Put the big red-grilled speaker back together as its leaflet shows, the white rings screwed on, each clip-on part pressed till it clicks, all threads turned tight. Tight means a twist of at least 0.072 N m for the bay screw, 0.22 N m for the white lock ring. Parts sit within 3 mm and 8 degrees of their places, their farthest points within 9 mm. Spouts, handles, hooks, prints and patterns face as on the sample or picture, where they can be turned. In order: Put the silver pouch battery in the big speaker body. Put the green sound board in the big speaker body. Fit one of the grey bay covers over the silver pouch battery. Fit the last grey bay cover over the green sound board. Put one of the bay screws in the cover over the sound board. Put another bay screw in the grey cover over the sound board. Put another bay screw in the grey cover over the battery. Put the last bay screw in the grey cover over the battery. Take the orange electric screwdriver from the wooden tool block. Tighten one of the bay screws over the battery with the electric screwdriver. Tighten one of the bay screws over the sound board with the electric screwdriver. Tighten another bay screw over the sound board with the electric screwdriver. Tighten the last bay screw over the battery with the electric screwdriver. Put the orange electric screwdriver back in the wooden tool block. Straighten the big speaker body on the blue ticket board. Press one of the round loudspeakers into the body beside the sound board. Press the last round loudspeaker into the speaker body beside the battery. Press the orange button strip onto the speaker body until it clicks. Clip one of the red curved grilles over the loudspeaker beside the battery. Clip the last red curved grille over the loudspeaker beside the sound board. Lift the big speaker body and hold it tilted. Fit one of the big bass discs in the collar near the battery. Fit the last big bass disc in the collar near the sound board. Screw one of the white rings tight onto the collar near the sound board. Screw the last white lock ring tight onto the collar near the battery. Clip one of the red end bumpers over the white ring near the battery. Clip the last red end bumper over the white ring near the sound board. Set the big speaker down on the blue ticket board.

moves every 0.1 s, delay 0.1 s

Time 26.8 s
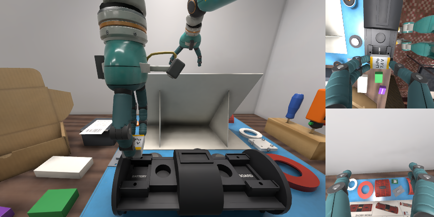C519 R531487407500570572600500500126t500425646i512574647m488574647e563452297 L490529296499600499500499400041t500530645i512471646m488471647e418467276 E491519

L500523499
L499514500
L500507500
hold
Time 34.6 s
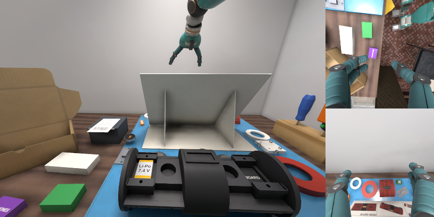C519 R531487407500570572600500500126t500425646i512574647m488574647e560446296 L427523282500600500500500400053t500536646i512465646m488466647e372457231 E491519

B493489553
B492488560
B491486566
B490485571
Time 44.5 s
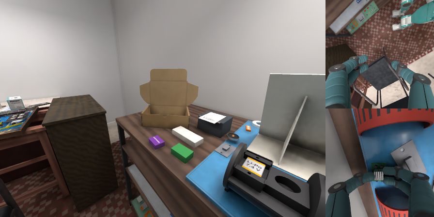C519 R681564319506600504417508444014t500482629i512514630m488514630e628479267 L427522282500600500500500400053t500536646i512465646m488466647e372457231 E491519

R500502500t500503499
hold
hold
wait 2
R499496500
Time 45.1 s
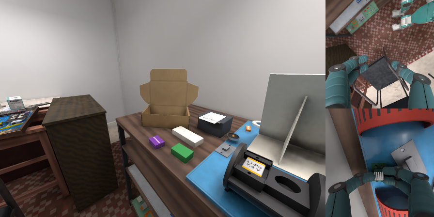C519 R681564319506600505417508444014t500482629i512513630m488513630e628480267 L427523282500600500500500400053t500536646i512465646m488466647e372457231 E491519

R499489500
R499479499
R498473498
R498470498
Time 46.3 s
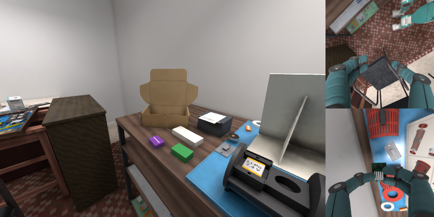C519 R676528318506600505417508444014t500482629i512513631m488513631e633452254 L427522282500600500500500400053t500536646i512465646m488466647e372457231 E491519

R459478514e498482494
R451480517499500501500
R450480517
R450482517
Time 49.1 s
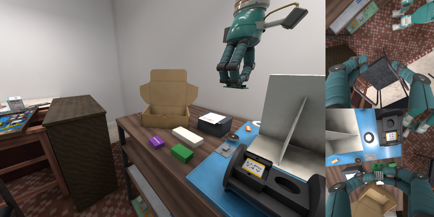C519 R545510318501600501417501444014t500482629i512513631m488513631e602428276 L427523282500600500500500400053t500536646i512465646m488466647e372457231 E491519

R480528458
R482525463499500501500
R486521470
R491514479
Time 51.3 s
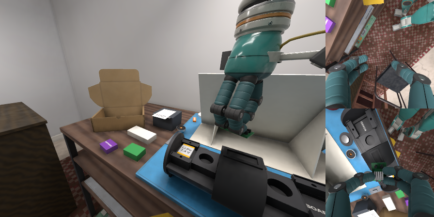C519 R536523298500600500417500444014t500482629i512513631m488513631e600428276 L427523282500600500500500400053t500536646i512465646m488466647e373457234 E491519

B493500426
B493500430
B493500435
B494500443
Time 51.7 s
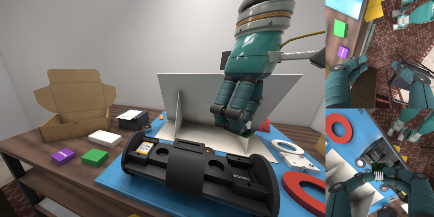C519 R536523298500600500417500444014t500482629i512513631m488513631e600428276 L427523282500600500500500400053t500536646i512465646m488466647e373457234 E491519

B495500452
B496500461
B497500472
B499500484
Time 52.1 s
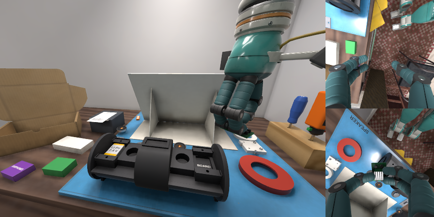C519 R536523298500600500417500444014t500482629i512513631m488513631e598428278 L427523282500600500500500400053t500536646i512465646m488466647e372457232 E491519

hold
hold
hold
hold
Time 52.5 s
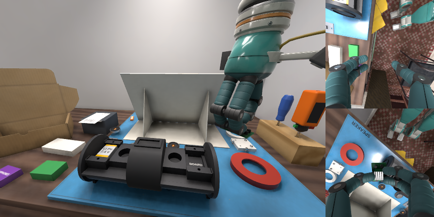C519 R536523298500600500417500444014t500482629i512513631m488513631e598428279 L427523282500600500500500400053t500536646i512465646m488466647e372457231 E491519

hold
hold
R502500499500496500500
R505500498500490500500
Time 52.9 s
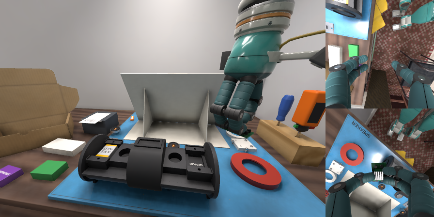C519 R536523298500600500418500443014t500482629i512513631m488513631e598428279 L427523282500600500500500400053t500536646i512465646m488466647e372457231 E491519

R509501496500482501500
R512502495500475501500
R512506495500469501500
R510511496501466501500
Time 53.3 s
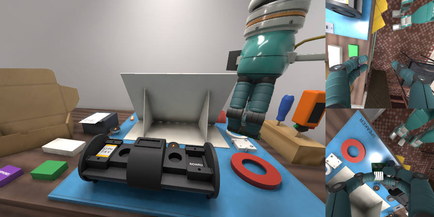C519 R540524297499600500439499420014t500482629i512513631m488513631e604431277 L427523282500600500500500400053t500536646i512465646m488466647e372457231 E491519

R508515497501464502500e508509499
R506517497501464502500e505509501
R505518498501464501500e504510503
R505520498501464501500e503512504
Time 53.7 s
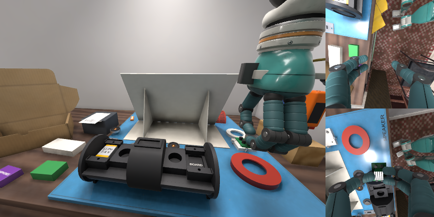C519 R543530295497600501483500402014t500482629i512513631m488513631e607434277 L427523282500600500500500400053t500536646i512465646m488466647e372457231 E491519

R504519498501464501500e502511504
R504520498501464501500e502511504
R504520498502464501500e502511504
R504519499502464501500e501510504
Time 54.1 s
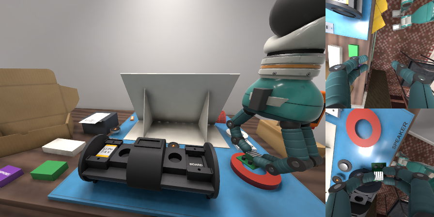C519 R545540294496600500543502410014t500482629i512513631m488513631e608441279 L427523282500600500500500400053t500536646i512465646m488466647e372457231 E491519

R504521498502464501500e500511505
R504520499503464501500e500510504
R504520498502464501500e500510504
R504520498502466501500e499510504
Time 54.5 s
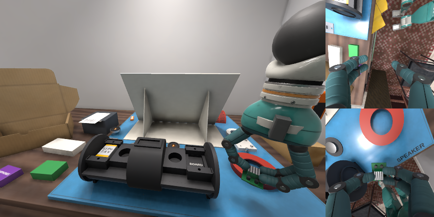C519 R547549294494600501584505446014t500482629i512513631m488513631e608445281 L427523282500600500500500400053t500536646i512465646m488466647e372457231 E491519

R503521499502470501500e499511505
R502522499502476501500e496511507
R501518499501487500500e495510507
R499512500501496500500
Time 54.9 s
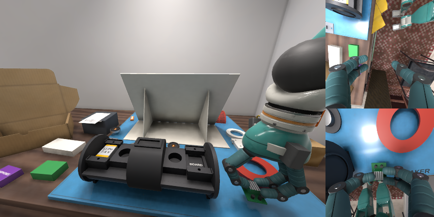C519 R548558293493600501599507484014t500482629i512513631m488513631e606450284 L427523282500600500500500400053t500536646i512465646m488466647e372457231 E491519

R499506501
R500502500500500500500
hold
hold
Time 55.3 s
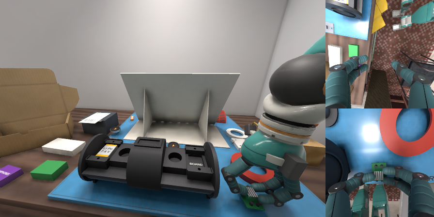C519 R548560293493600501599507486014t500482629i512513631m488513631e606451284 L427523282500600500500500400053t500536646i512465646m488466647e372457231 E491519

R500503500
R500506500
R500507500
R500507500
hold
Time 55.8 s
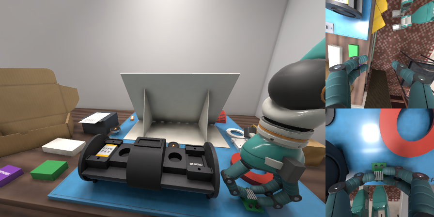C519 R548563293493600501599507486014t500482629i512513631m488513631e605453285 L427523282500600500500500400053t500536646i512465646m488466647e372457231 E491519

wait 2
R500500500
hold
R500501500
hold
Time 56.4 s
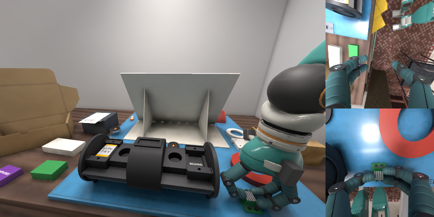C519 R548563293493600502599507486014t500482629i512513631m488513631e605453285 L427523282500600500500500400053t500536646i512465646m488466647e372457231 E491519

R500501500
hold
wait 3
R500501500
hold
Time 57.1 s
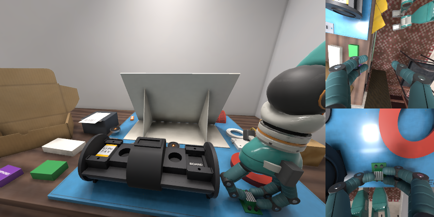C519 R548564293493600502599507486014t500482629i512513631m488513631e605454286 L427523282500600500500500400053t500536646i512465646m488466647e372457231 E491519

R500501500
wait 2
R500501500t500501500i500498499m500498499
Rt500500501i500499500m500499500
Rt500498500i500502500m500502500
Rt500497500i500503500m500503500
Rt500496500i500505500m500505500
Rt500494500i500508500m500508500
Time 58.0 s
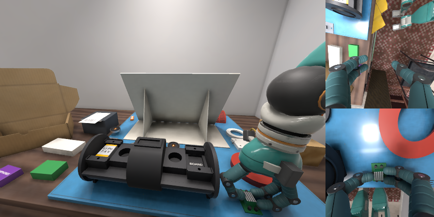C519 R548564293493600501599507486020t500479629i512516631m488516630e605454286 L427523282500600500500500400053t500536646i512465646m488466647e372457231 E491519

Rt500497500
hold
hold
hold
hold
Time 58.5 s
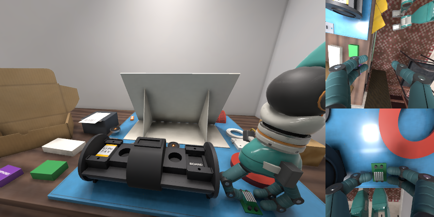C519 R548564293493600501599507486029t500476629i512523631m488523631e605454286 L427523282500600500500500400053t500536646i512465646m488466647e372457231 E491519

hold
R500497500
R500493500
R501487500500504500500
R501482500499511500500
R501483500498521499500
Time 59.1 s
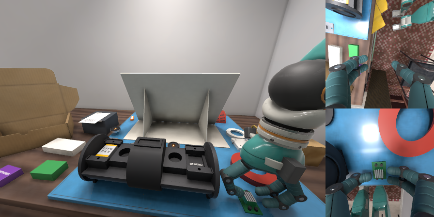C519 R548560293493600502598507481029t500476629i512523631m488523631e607451284 L427523282500600500500500400053t500536646i512465646m488466647e372457231 E491519

R500489500498530499500e501494497
R499494500498534499500e500497499
R499497500498535498500e499500501
R499499500498536498500
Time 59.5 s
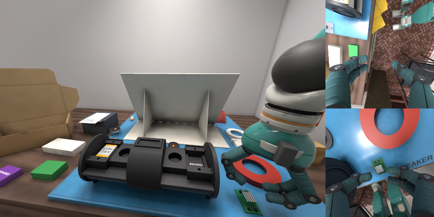C519 R548556293495600501580505440029t500476629i512523631m488523631e607450283 L427523282500600500500500400053t500536646i512465646m488466647e372457231 E491519

R499499500498536498500
R499499500498536499500e499501501
R499500500499537499500
R499500500499535498500
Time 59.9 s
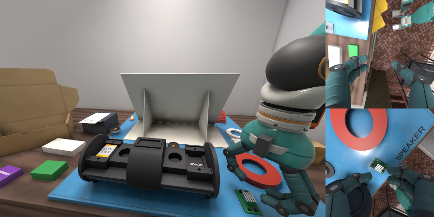C519 R547555293497600500543501410029t500476629i512523631m488523631e607450283 L427523282500600500500500400053t500536646i512465646m488466647e372457231 E491519

R499500500499533498500
R500499500500528498500e497500502
R500499500500519499500
R499500500500510500500
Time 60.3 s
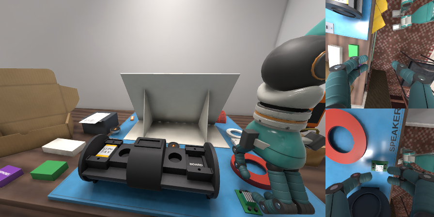C519 R547555293500600500492500400029t500476629i512523631m488523631e606451284 L427523282500600500500500400053t500536646i512465646m488466647e372457231 E491519

R500500500500504500500
R500500500
hold
hold
R500505500
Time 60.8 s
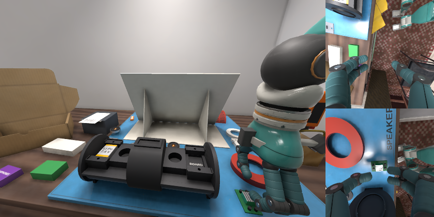C519 R547555293500600500486500401029t500476629i512523631m488523631e606451284 L427523282500600500500500400053t500536646i512465646m488466647e372457231 E491519

R500511500500500499500
R500514500
R500515501
R500514501
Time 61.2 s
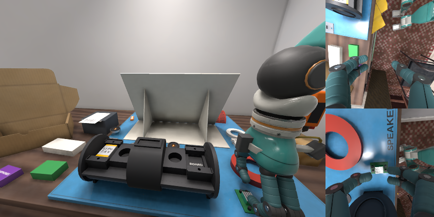C519 R547560293501600500486500401029t500476629i512523631m488523631e604455286 L427523282500600500500500400053t500536646i512465646m488466647e372457231 E491519

R500511500
R500506500
hold
hold
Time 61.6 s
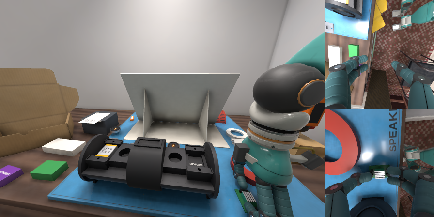C519 R547564293501600500486500401029t500476629i512523631m488523631e604457287 L427523282500600500500500400053t500536646i512465646m488466647e372457231 E491519

hold
hold
R500501499
hold
R500501500
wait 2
Rt500507500i500495500m500495500
hold
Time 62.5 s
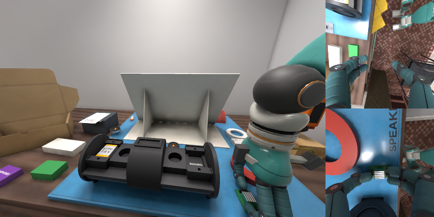C519 R547564293501600500486500401029t500476629i512522630m488522630e604457287 L427523282500600500500500400053t500536646i512465646m488466647e372457231 E491519

R501501500i500495500
Ri500495500m500496500
Rt500497500i500495500m500496500
Ri500500501m500496500
